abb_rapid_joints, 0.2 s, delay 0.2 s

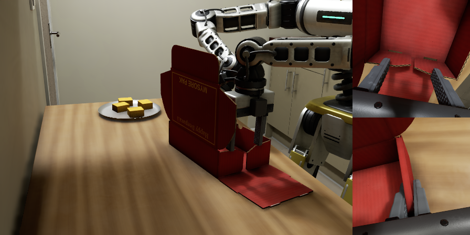R joints 82 36 -110 112 32 -69 96, 494 -116 38, 64 1 -77, 1 -100 0, 9. L joints 83 28 -91 86 84 -85 -33, 491 111 76, 2 -1 -100, -100 1 -2, 70. Torso joints 448. Base. Camera 1010 728 405, -45 -83 -32, -88 48 1
T_ROB_R: MoveAbsJ [82.2,35.6,-109.9,112.4,31.5,-68.7,95.9], vmax, fine, tool0;
T_ROB_R: g_MoveTo 8.9;
T_ROB_L: MoveAbsJ [83.1,28.1,-90.7,85.8,83.7,-84.9,-32.6], vmax, fine, tool0;
T_ROB_L: g_MoveTo 70.0;
Set_torso [447.7];
Set_base [0.0,0.0,0.0];

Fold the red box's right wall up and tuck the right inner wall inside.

T_ROB_R: MoveAbsJ [79.6,34.4,-110.4,109.2,29.4,-67.3,96.5], vmax, fine, tool0;
T_ROB_R: g_MoveTo 6.1;
T_ROB_L: MoveAbsJ [82.3,27.8,-91.2,84.9,83.4,-84.2,-33.2], vmax, fine, tool0;
T_ROB_L: g_MoveTo 70.2;
Set_torso [446.7];
Set_base [0.2,0.0,0.0];
